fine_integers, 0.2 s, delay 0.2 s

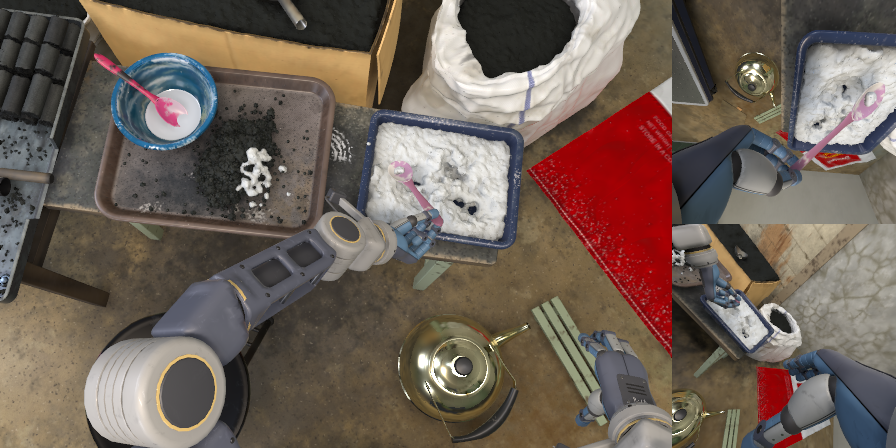R 565 -157 801, 0 0 -100, 100 0 0, 81, tips 13 -10 103, 18 89 104, 3 90 105, -11 90 102. L 779 46 657, 73 -67 -13, 40 26 88, 0, tips 12 -32 104, 19 -44 105, 3 -43 105, -9 -36 47. Camera 507 160 1553, 25 4 -97, 19 -98 1
56498,-15715,80062,-22218,-22202,35,8060,1251,-1033,10330,1776,8897,10428,329,8961,10529,-1056,8988,10218,77945,4594,65689,13526,10450,2633,0,1185,-3224,10446,1943,-4419,10507,265,-4283,10473,-870,-3645,4703

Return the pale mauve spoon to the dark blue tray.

56494,-15721,80067,-22221,-22208,24,8060,1251,-1032,10330,1776,8897,10428,329,8961,10529,-1056,8988,10219,76204,1863,61432,15186,7431,1972,3,1276,-4891,9766,1736,-3572,10117,415,-3488,10040,-869,-3653,4706
